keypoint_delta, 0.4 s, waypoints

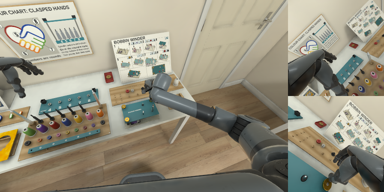R 35 572 472, -1 100 1, -31 -1 95, 35, tips 19 20 123, 26 72 124, 6 72 124, -13 40 66. L -435 322 317, -1 100 0, 9 0 -100, 96, tips 17 13 122, 29 -106 123, 6 -107 125, -18 -107 121. Base. Head -5 52. Camera 645, 0 79 62, 100 0 0

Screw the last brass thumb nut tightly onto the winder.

R512505469510499476494500522t496475499i500500500m500500500r500500500 L502498499501501500502501500 E499500
